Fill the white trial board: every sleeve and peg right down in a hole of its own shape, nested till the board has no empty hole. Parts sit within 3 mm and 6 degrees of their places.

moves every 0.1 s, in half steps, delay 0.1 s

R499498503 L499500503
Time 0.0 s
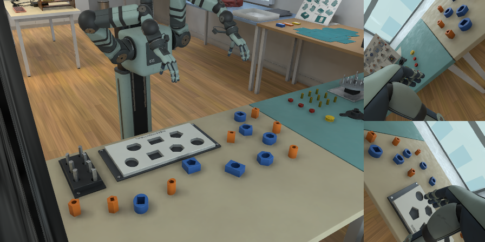C529 R484619562501600500569499427081t513490603i518589604m503590605r489590602e402572590 L565628650500600500431500572081t513510603i518411604m503411605r489410602e490551690

E490510
E468532
E442558
E428571
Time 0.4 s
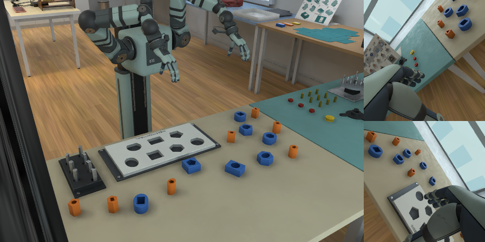C529 R484619562501600500569499427081t513490603i518589604m503590605r489590602e402572590 L565628650500600501431500572081t513510603i518411604m503411605r489410602e490551690

E437563
hold
hold
hold
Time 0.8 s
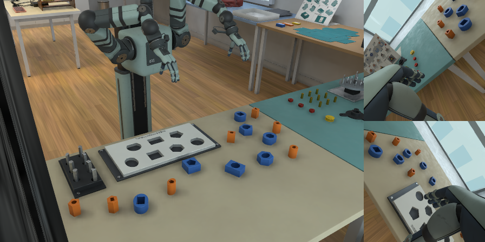C529 R484619562501600500569499427081t513490603i518589604m503590605r489590602e402572590 L565628650500600501431500572081t513510603i518411604m503411605r489410602e490551690

hold
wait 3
R500496503 L500496503
R500486503e503488500 L500486503e503488500
R500472503e501472498 L499472502e503472500
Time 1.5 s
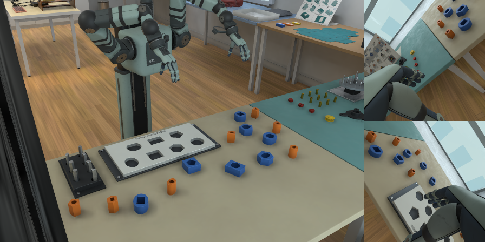C529 R484618562501600500569499427081t513490603i518589604m503590605r489590602e402572590 L565628650500600501431499573081t513510603i518411604m503411605r489410602e490551690

R498456503e501460498 L499458502e501460498
R498448503e502454501 L499448504e500456500
R499444502e503452502 L499444504e499456502
R500450503e504454501 L500450503e502456501
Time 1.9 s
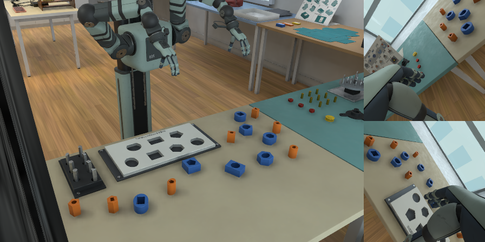C529 R484610562501600500569499427081t513490603i518589604m503590605r489590602e402565590 L565619650500600501431500572081t513510603i518411604m503411605r489410602e489544690

R500456503e503458500 L500456503e504458498
R500460503e501458498 L499460502e504458498
R499458502e501458498 L499458502e502458497
R499456502e501458498 L499456502e504458498
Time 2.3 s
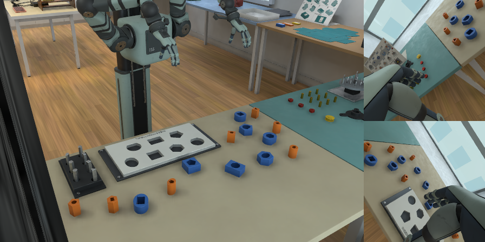C529 R484601562501600500569499427081t513490603i518589604m503590605r489590602e402555590 L565610650500600501431499572081t513510603i518411604m503411605r489410602e489535691

R500454503e503458500 L500456503e504458498
R500456503e503458500 L500458503e504458498
R500462503e502460497 L500462503e505458496
R499474504e501468496 L500474503e508464493
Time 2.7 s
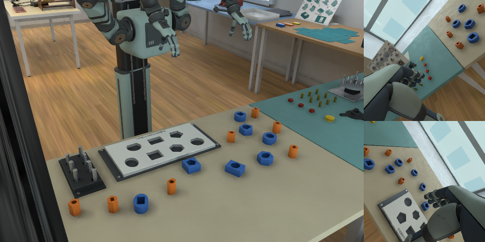C529 R484592562501600500569499427081t513490603i518589604m503590605r489590602e402546590 L565601650500600501431500572081t513510603i518411604m503411605r489410602e489526691

hold
R499498502
hold
hold
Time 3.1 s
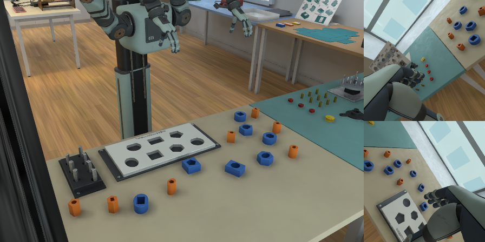C529 R484589562501600500569499427081t513490603i518589604m503590605r489590602e402542589 L565598650500600501431499572081t513510603i518411604m503411605r489410602e490521690

hold
B501499500
B504495498
B509489496
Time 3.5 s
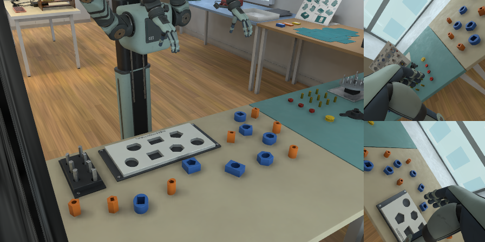C529 R484589561501600500569499427081t513490603i518589604m503590605r489590602e401542589 L565598649500600500431500573081t513510603i518411604m503411605r489410602e490521690

B515481493
L496500495 B521473490
B527466487
B532460485
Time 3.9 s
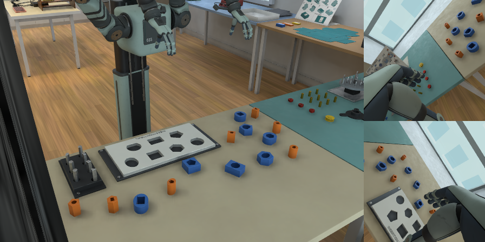C529 R479588550501600499567499426081t513490603i518589604m503590605r489590602e399542581 L563598636500600500433500574081t513510603i518411604m503411605r489410602e489521680

B535455483
B539450482
B541447480
B543445479
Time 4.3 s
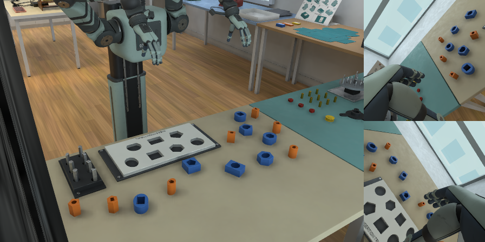C529 R468588523501600500563499422081t513490603i518589604m503590605r489590602e389542560 L556598605500600500437500577081t513510603i518411604m503411605r489410602e484521655

B544443479
B544444479
B544444479
B543446480
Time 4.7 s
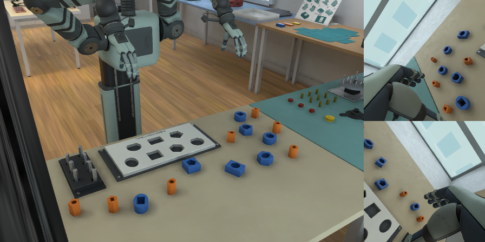C529 R452589492501600500558499419081t513490603i518589604m503590605r489590602e376542534 L545598568500600501442499581081t513510603i518411604m503411605r489410602e477521623

B540448481
B536453483
B533458484
B529464486
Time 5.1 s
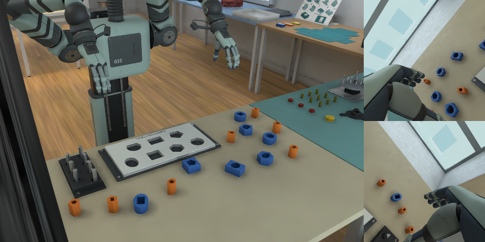C529 R437589465501600500554499416081t513490603i518589604m503590605r489590602e363542511 L533598536500600501446499584081t513510603i518411604m503411605r489410602e468521594

B524470489
B518477492
B512484494
B507492496
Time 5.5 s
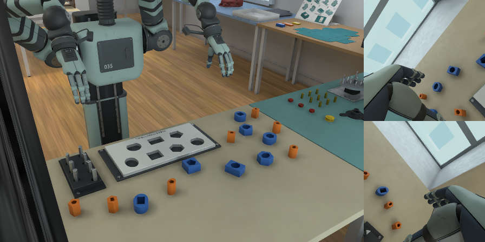C529 R428589450501600500551499414081t513490603i518589604m503590605r489590602e355542497 L526598519500600501449499586081t513510603i518411604m503411605r489410602e462521576

hold
hold
hold
hold
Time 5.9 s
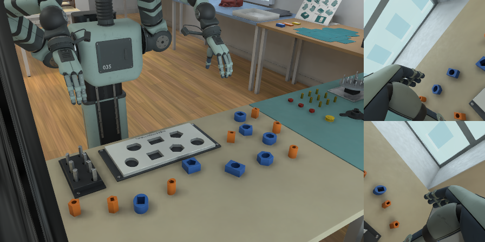C529 R427588450501600499551499414081t513490603i518589604m503590605r489590602e353542495 L526598518500600500449500586081t513510603i518411604m503411605r489410602e461521574

hold
hold
hold
hold
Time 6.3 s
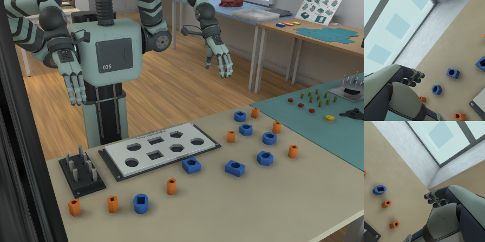C529 R427589449501600500551499414081t513490603i518589604m503590605r489590602e353542495 L526598517500600501449499586081t513510603i518411604m503411605r489410602e461521573

hold
hold
Li501500500r500509501
Lm501500500r500536496
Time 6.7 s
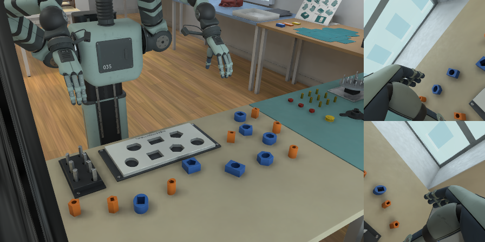C529 R427589449501600500551499414081t513490603i518589604m503590605r489590602e353542495 L526598517500600501449500586081t513510603i518411604m503411605r489410602e461521573

Li502500500m502500500r502553473
Lr502543457
Lr502519463
hold
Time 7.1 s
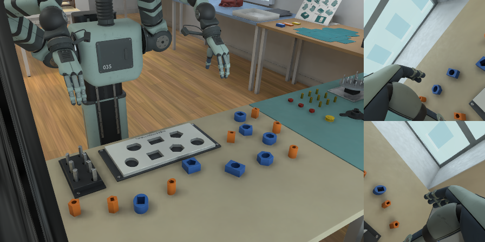C529 R427589449501600500551499414081t513490603i518589604m503590605r489590602e353542495 L526598517500600501449500586081t513510603i520411604m505411605r491466569e461521573

Lr500501494
Lr500500496
hold
Ri501500500r500491501 Lr500499498
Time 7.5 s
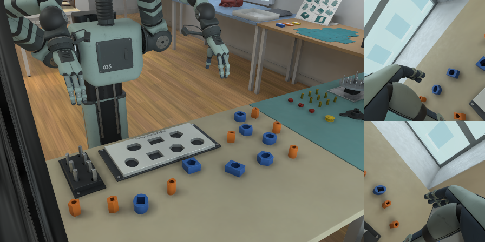C529 R427589449501600500551499414081t513490603i518589604m503590605r489590602e353542495 L526598517500600501449500586081t513511603i520411604m505411605r491467557e461521573

Rm501500500r500464495
Ri502500500m502500500r502447473
Rr502458456
Rr502482464
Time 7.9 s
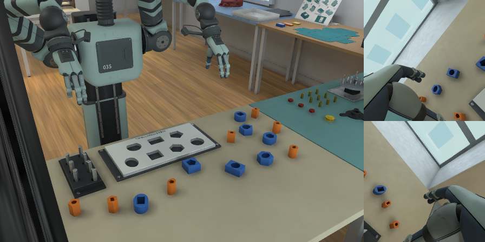C529 R427589449501600500551499414081t513490603i519589604m505590605r490542586e353542495 L526598517500600501449500586081t513511603i520411604m505411605r491466556e461521573

Rr501497482
Rr500499494
Ri500499501r500500496 Li500501501
R515494496500494500500t500503501i500494501m500496500 L513494495500498500500t500496501i500506501m500504500
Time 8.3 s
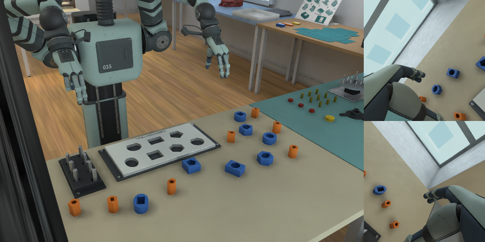C529 R427589449501600500551499414081t513489603i520589604m505590605r492533558e353542495 L526598517500600501449500586081t513511603i520411604m505411605r491466556e461521573

R536486483500486500500t500507501i500490501m500493500 L535486481500496500500t500493501i500507501m500507500
R564486470500478500500t500510501i500490500m500490500r500500499 L564486465500494500500t500491501i500503500m500510500
R587492458500472500500t500506500i500493499m500489500 L585492453500494500500i500499499m500505500
R600496453500468500500t500504500i500500499m500495500 L596498447500492500500t500496500i500497498m500504500
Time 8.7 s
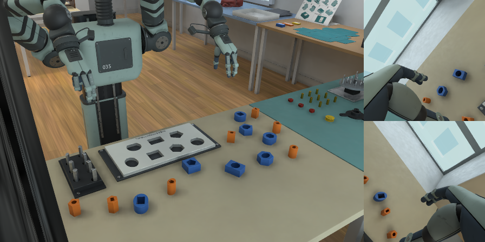C529 R436586445501600500560499420068t513498605i520577606m505581605r491534556e359541493 L534595512500600501447499584070t513502605i519421607m505419605r491466556e467522571

R600498453500466500500t500505500i500499500m500496500 L599498446500492500500i500497498
R591514458498466499500t500506501i500498500 L595500449498492499500i501497498m500502500
R578538463498468499500t500514500i500492500m500494499r500500498 L590506451498492499500i501497498
R561566471499468497500t499500500i500501500m500499500r501500500 L580528453499490497500t500496500i500494498m500502500
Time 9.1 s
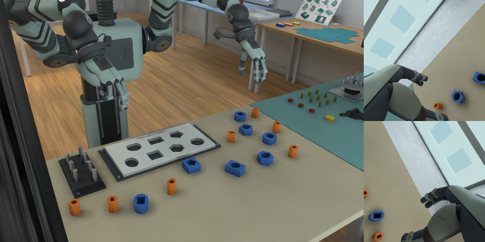C529 R456589434500600500578500437058t513504605i520575605m505575605r491534555e378542489 L555596499499600501442499582066t513500604i520421607m505421605r491466556e486527564

R547588477499466497500t500497499i500502500m500501500r500500501 L569556459499490497500t500487501i500498500m500506500r500500498
R532602483498466499500r500500501 L552582468499492497500t500501500i500495498m500499500r501500500
R522608490500466500500t500498500 L535598476498492499500t500504500i500498499m500498500
R515608496501466498500 L524604487500492500500i500500499r500500501
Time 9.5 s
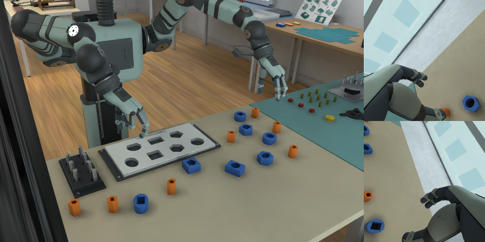C529 R466608429500600499591500458059t513504604i520575606m505575605r492534556e388552483 L568609491500600501437499578061t513495605i520418606m505424605r492466555e500539556

R510608498501466498500e522572470 L517606492501492498500i500503499
R505608498499466497500e520574474 L511608494499492497500
R505608498499468497500e524574480 L507608494498492499500t500499500i500499500m500501500
R502604501500468500500e534572487 L505604498500492500500t500501500i500501500m500499500
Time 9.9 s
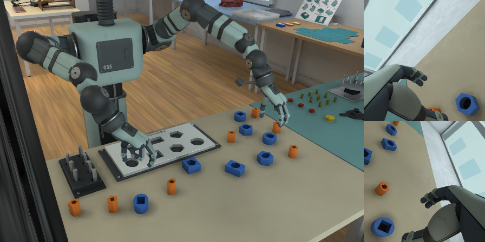C529 R468631428501600500598499482059t512503605i520575606m505575605r492534556e391566477 L572632488500600501432500574065t513499605i520421605m505422605r492466556e505550548

R501596503500470500500 L504596502500492500500m500499500
R500578504500476500500 L501582503498494499500t500501500m500499500
R498558504498482499500 L499558502499496497500
R498536504498488499500 L497534501
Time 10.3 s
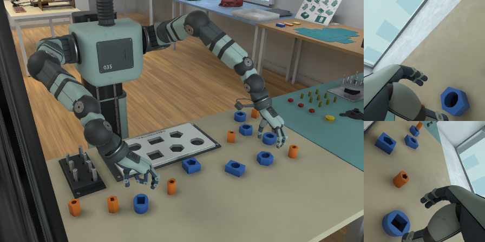C529 R469650427500600500600500501059t512503605i520575606m505575605r492534556e397579475 L573651488500600500429500570066t513500605i519422605m505421605r492466556e509562544

hold
L497500503
L498498504
hold
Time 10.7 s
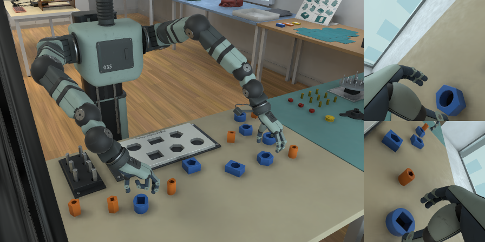C529 R469653427500600499600500505059t512503605i520575606m505575605r492534556e399582475 L572655488500600501429500570066t513500605i519422605m505421605r492466556e510565543

hold
hold
R496498505 L497496503
hold
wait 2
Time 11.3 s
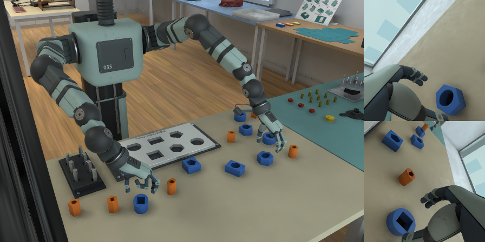C529 R469653428500600499600500505059t512503605i520575606m505575605r492534556e398582475 L572654488500600501429500570066t513500605i519422605m505421605r492466556e509565543

R497500503 L497502501
R497516503 L496516500
R497532503501498498500 L493532497
R499542502 L493542497499498502500
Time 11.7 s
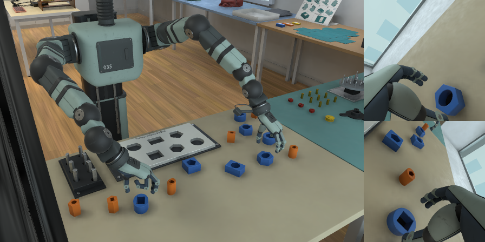C529 R468654428500600499600500505059t512503605i520575606m505575605r492534556e398583475 L572656488501600500429500570066t513500605i519422605m505421605r492466556e510566542

R499542502 L496542498
R498534504 L497534501
R498522504 L497522501
L497510501
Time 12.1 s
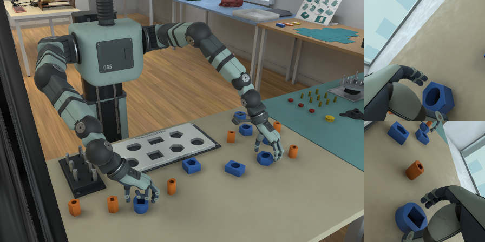C529 R469663427501600500600499506059t512503605i520575606m505575605r492534556e400589475 L571664487499600500428499569066t513500605i519422605m505421605r492466556e511572541

hold
R498498504
hold
Rt500501500i500499500m500498500
Rt500504500i500496500m500495500 L498498504
Rt500508500i500492500m500492500
